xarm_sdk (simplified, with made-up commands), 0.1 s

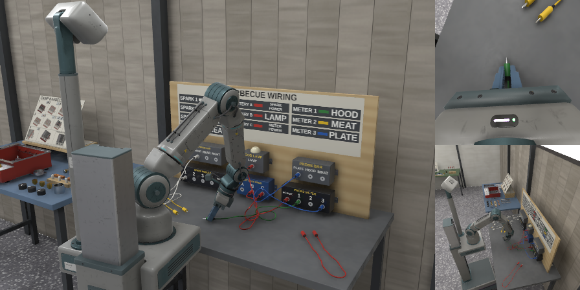R 443 -37 19, -16 45 -88, 94 33 0, 12. Camera -1039 -737 773, 88 40 -27, 41 -91 -2
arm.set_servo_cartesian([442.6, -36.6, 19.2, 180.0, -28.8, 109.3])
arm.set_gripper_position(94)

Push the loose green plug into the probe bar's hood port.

arm.set_servo_cartesian([446.3, -49.5, 54.1, 180.3, -28.4, 105.7])
arm.set_gripper_position(0)
